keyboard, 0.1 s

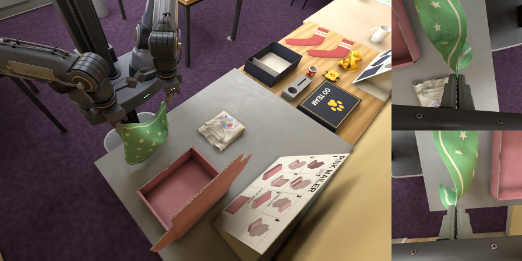R -239 554 376, 0 100 0, 68 0 -73, 2. L -86 573 515, -2 100 1, -41 -2 91, 1. Base. Camera 832, 1 83 55, 100 -2 0

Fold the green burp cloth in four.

R> r7 w1 x2 L> r10 w2 q2 l1 x1
